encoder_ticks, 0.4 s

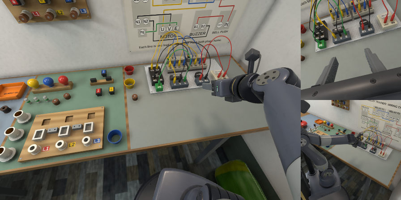R joints 0 -13 113 33 41 -48, 418 80 188, 64 36 -68, 49 -87 0, 60. Torso joints 327. Base. Head 20 52. Camera 10 179 545, 58 21 -79, 34 -94 0
2051,1903,3337,2428,2516,1507,60,327,0,0,2048,2274,2640

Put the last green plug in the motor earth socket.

done
